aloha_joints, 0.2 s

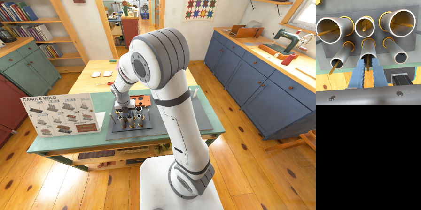R joints -37 23 115 0 42 38, 434 281 165, 1 0 -100, -2 -100 0, 14. Torso joints 511. Base. Head -7 49. Camera 1 141 739, 65 -8 -75, -12 -99 0
[-0.644, 0.393, 2.007, -0.001, 0.735, 0.666, 0.12, 0.511, 0.000, 0.000, 0.000, -0.122, 0.855]

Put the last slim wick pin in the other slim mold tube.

[-0.642, 0.368, 2.001, -0.001, 0.765, 0.663, 0.12, 0.511, 0.000, 0.000, 0.000, -0.120, 0.855]
